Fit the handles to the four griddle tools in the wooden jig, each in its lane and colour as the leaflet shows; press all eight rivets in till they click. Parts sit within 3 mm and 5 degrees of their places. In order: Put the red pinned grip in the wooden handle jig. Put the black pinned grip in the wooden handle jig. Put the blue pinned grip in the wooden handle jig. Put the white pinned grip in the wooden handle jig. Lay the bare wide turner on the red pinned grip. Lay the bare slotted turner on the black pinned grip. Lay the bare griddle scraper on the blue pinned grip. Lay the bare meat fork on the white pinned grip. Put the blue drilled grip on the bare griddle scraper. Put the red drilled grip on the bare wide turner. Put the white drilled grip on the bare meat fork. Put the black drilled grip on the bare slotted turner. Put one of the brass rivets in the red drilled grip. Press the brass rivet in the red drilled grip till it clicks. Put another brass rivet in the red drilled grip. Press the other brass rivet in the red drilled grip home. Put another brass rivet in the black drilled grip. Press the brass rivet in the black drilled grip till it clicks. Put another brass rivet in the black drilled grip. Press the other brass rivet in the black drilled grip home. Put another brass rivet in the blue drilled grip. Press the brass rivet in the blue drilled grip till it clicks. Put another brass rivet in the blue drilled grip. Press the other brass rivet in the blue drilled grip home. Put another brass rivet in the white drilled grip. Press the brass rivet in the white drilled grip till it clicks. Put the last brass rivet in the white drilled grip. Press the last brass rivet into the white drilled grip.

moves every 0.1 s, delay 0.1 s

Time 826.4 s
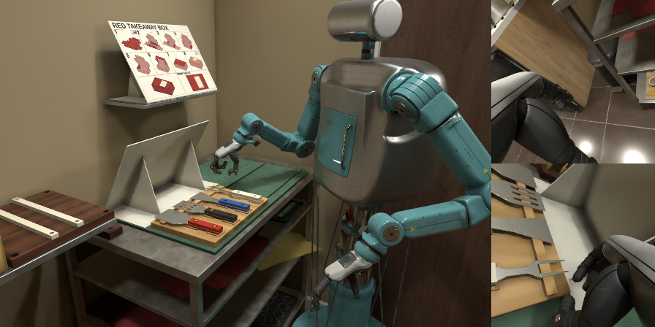C519 R480621572497600499402497482013t518527606i517566607m506544574e560603615 L558656440500600500597500526096t515512623i521394624m504394625e652589451

hold
hold
hold
hold
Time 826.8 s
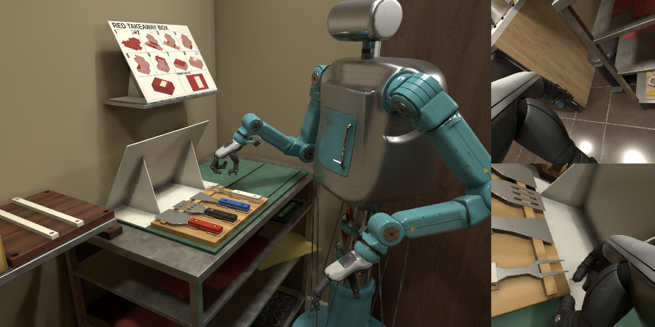C519 R481621572497600499402497482013t518527606i517566607m506544574e563605607 L558656440500600500597500526096t515512623i521394624m504394625e652589451

R500500500
R501500511
R502500532
R502500548500500501500
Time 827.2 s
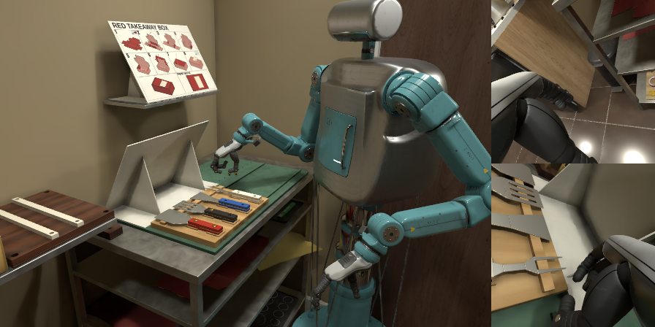C519 R481621576497600500402497482013t518527606i517566607m506544574e564605608 L558656440500600500597500526096t515512623i521394624m504394625e652589451

R501500554
R498500554
R494500553500500501500e508491525
R491500553
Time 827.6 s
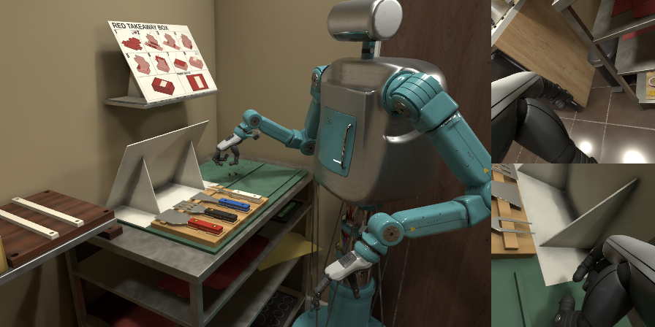C519 R480621598496600500402496482013t518527606i517566607m506544574e569602622 L558656440500600500597500526096t515512623i521394624m504394625e652589451

R489500553
R487500553500501501500
R487500553
R487500552500500501500
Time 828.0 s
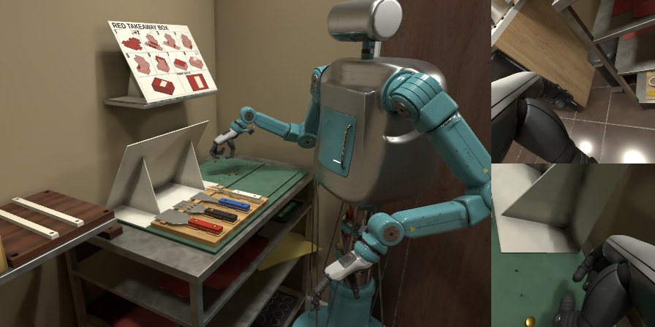C519 R476621618495600499402495482013t518527606i517566607m506544574e569597631 L558656440500600500597500526096t515512623i521394624m504394625e652589451

R487500552
R487503552500500501500
R487507551
R487515549
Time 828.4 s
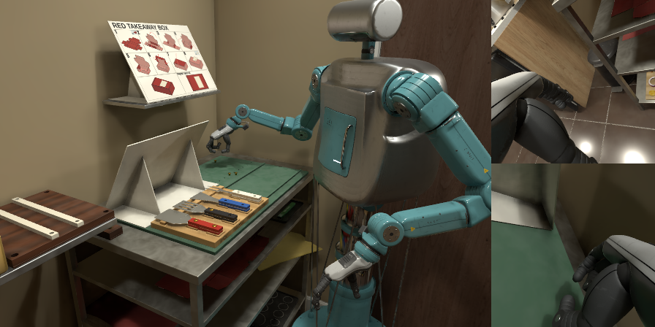C519 R469622644494600498402494482013t518527606i517566607m506544574e565590640 L558656440500600500597500526096t515512623i521394624m504394625e652589451

R488524545
R491527538501500501500
R493524529
R496516519
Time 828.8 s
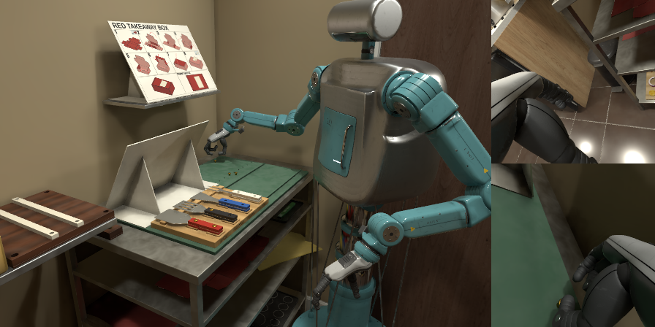C519 R464632662493600498402493482013t518527606i517566607m506544574e558586643 L558656440500600500597500526096t515512623i521394624m504394625e652589451

R498508508
hold
hold
hold
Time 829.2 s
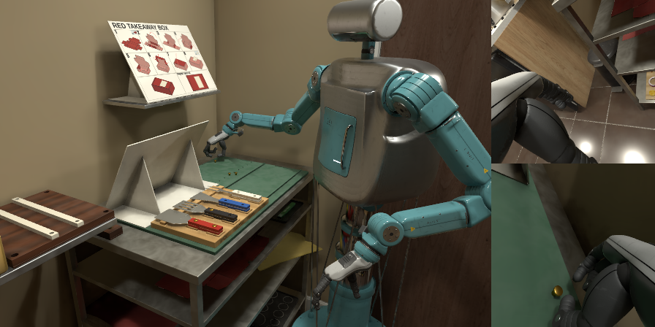C519 R464635665493600499402493482013t518527606i517566607m506544574e554584643 L558656440500600500597500526096t515512623i521394624m504394625e652589451

hold
R500505497
R500509494499501501500
R500511495
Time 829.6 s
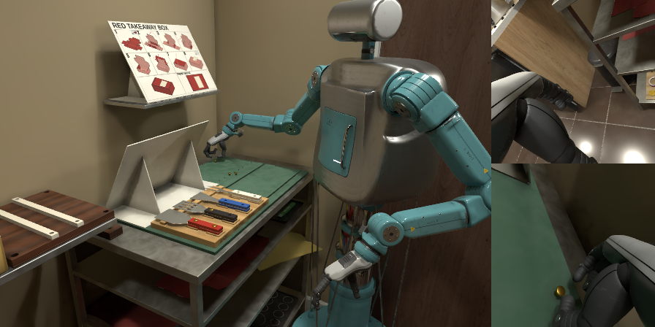C519 R464636664493600499402493482013t518527606i517566607m506544574e554585642 L558656440500600500597500526096t515512623i521394624m504394625e652589451

R500509498500500500500
R499506499
R499502500
R500500500
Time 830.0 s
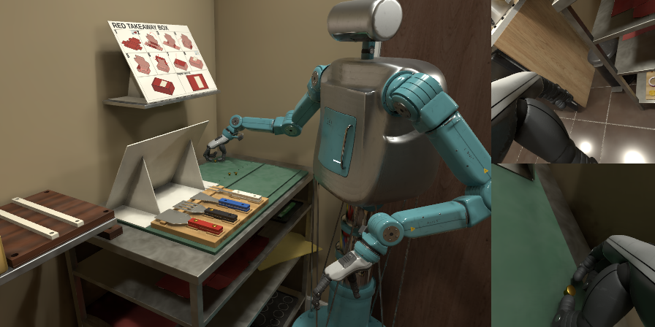C519 R463639663492600498402492482013t518527606i517566607m506544574e554586641 L558656440500600500597500526096t515512623i521394624m504394625e652589451

hold
hold
R500501500
R500502501t500503500i500498500
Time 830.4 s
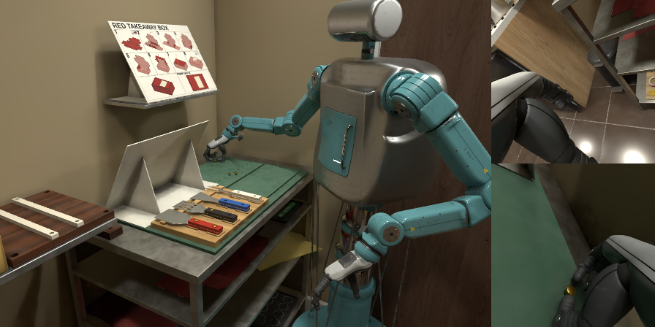C519 R463639663492600498402492482013t518527606i517566607m506544574e554586641 L558656440500600500597500526096t515512623i521394624m504394625e652589451

R500502501t500505500i500495500
hold
Ri501495500
Ri501495500
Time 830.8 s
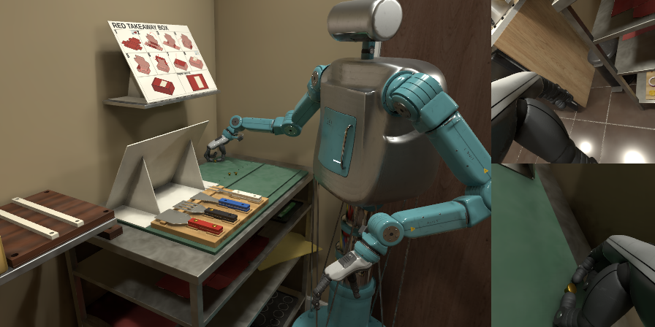C519 R463640664492600498402492483007t518532606i518563608m506544574e554586641 L558656440500600500597500526096t515512623i521394624m504394625e652589451

Rt500501500i501495500
Rt500502500i500495500
Ri499500500
Rt500500499i500499499m500500499
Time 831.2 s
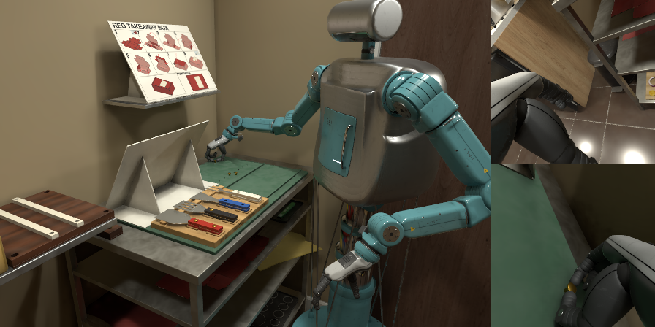C519 R463640664492600498402492482003t517533607i518558608m506544574e554586641 L558656440500600500597500526096t515512623i521394624m504394625e652589451

Rt501501498i501498498m501500497
Ri501497498
Rt500503499i500496499m500500497
Ri500497499m500500497
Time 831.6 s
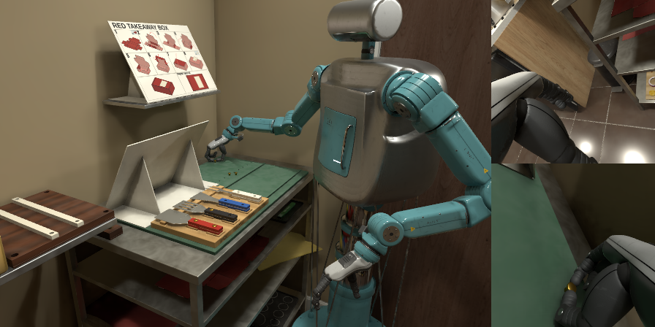C519 R463640664492600498402492482003t518533605i519558607m507544571e554586641 L558656440500600500597500526096t515512623i521394624m504394625e652589451

Rm500500497
Rt500503499i501496499m500500497
Rm500500497e499503496
Rm500500497e496507491
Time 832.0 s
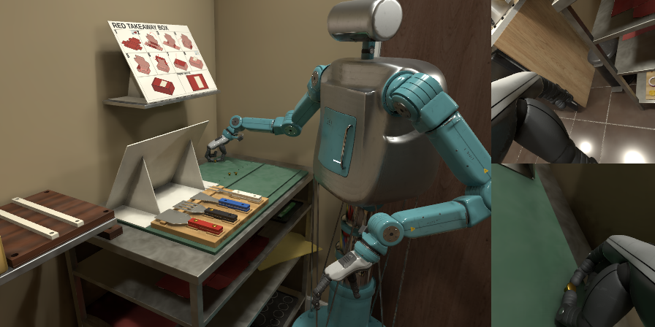C519 R464640664492600499402492482002t518534606i519557608m507544568e554586641 L558656440500600500597500526096t515512623i521394624m504394625e652589451

Re493509486
Re491509483
Re491508484
hold
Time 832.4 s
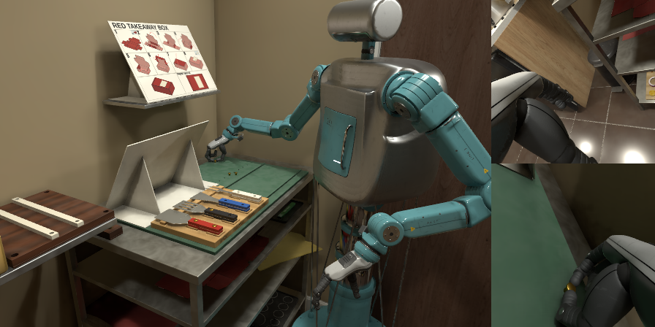C519 R463640664492600498402492482002t518534606i519557608m507544565e551589635 L558656440500600500597500526096t515512623i521394624m504394625e652589451

hold
hold
R501495499
R501487497
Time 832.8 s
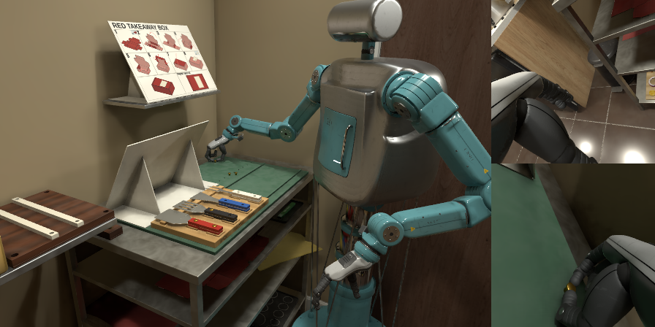C519 R464640664492600498402492482002t518534606i519557608m507544565e550590633 L558656440500600500597500526096t515512623i521394624m504394625e652589451

R501474492
R502464486e507503498
R505463475e509508493
R507469463501500500500
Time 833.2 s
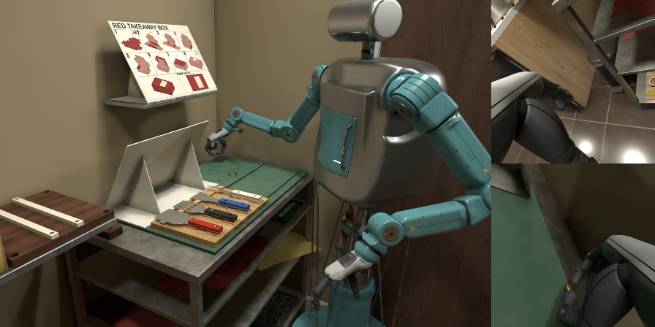C519 R464627659492600499402492483002t518534606i519557608m507544565e553591633 L558656440500600500597500526096t515512623i521394624m504394625e652589451

R509482454502500500500
R510494448502500500500
R510500446502500500500
R510500446502500500500
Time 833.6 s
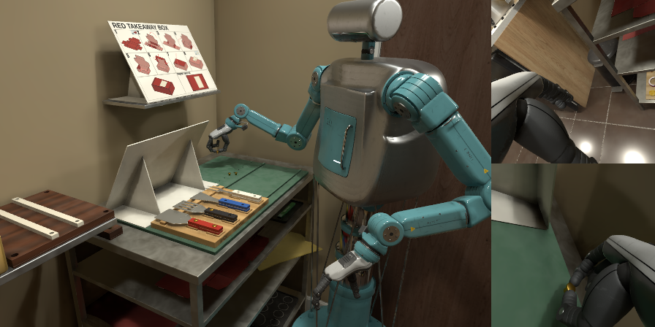C519 R469621639492600502402492483002t518534606i519557608m507544565e559598627 L558656440500600500597500526096t515512623i521394624m504394625e652589451

R510500445502499500500e512513472
R510500445503499500500e510512470
R510501446503500500500
R510500446502500501500e510508480
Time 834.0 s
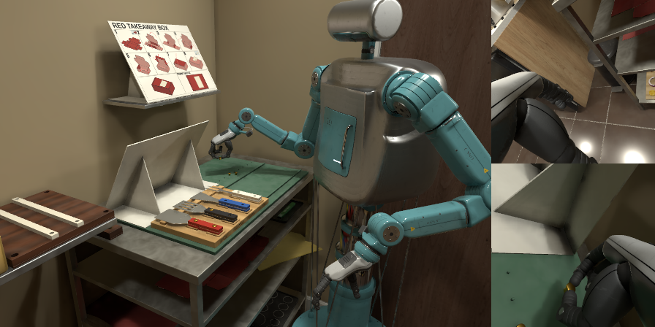C519 R473621615491599507402493482002t518534606i519557608m507544565e565604615 L558656440500600500597500526096t515512623i521394624m504394625e652589451

R509500446502500501500e508504488
R509500446502500500500e504502494
R509500445502500500500e499500496
R508500445502499500500e495500494
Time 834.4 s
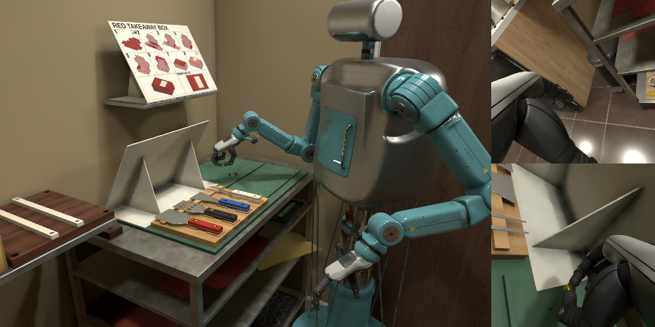C519 R477621592490599510402492482002t518534606i519557608m507544565e568606608 L558656440500600500597500526096t515512623i521394624m504394625e652589451

R507500445502499500500e489500492
R506500445502500500500e484500490
R505500445503500501500e481499485
R505500445e477497484
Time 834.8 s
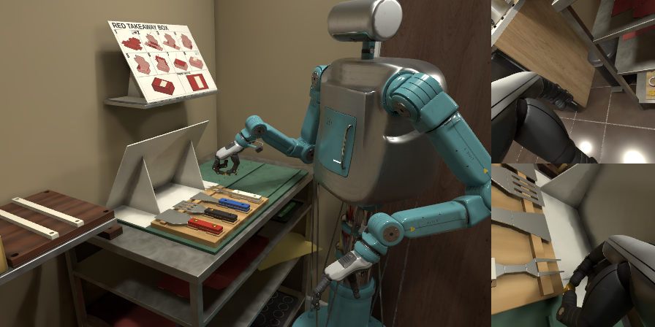C519 R480621569490598514402492482002t518534606i519557608m507544565e564606605 L558656440500600500597500526096t515512623i521394624m504394625e652589451

R505500444502499500500e471495485
R505500445503499500500e466492484
R505500445502500500500e467490478
R505500446502500500500e476491467
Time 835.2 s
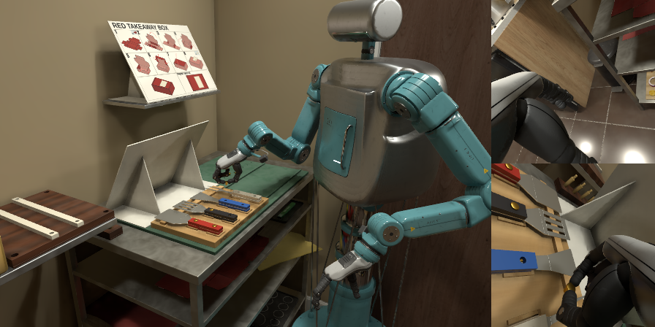C519 R483621545489598519402492481002t518534606i519557608m507544565e552604598 L558656440500600500597500526096t515512623i521394624m504394625e652589451

R505500445502500500500e486492457
R505501445502500500500
R505504445502499500500e490488458
R505507448502499501500e483483465
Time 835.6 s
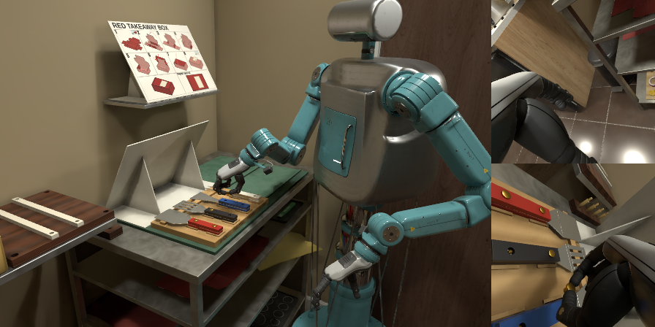C519 R485621521489597522402493481002t518534606i519557608m507544565e545600580 L558656440500600500597500526096t515512623i521394624m504394625e652589451

R503511460e484484476
R502514473e490488485
R501510487e495494493
R501504496
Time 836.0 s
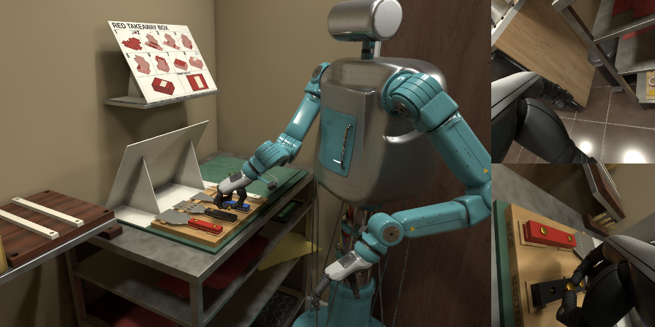C519 R486626506488596524402493481002t518534606i519557608m507544565e539594569 L558656440500600500597500526096t515512623i521394624m504394625e652589451

hold
R500500500
R500500500
R501504500500499501500t500502499i500496497m500501499
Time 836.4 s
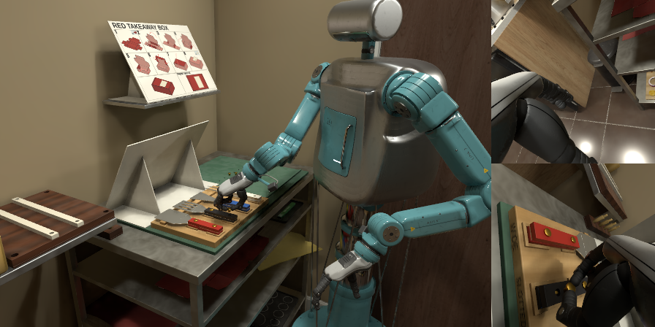C519 R486627506488596523402492481002t518534606i519557608m507544565e538593568 L558656440500600500597500526096t515512623i521394624m504394625e652589451

R501508500e497500504
R501506500500499501500
R500502500500500501500
hold
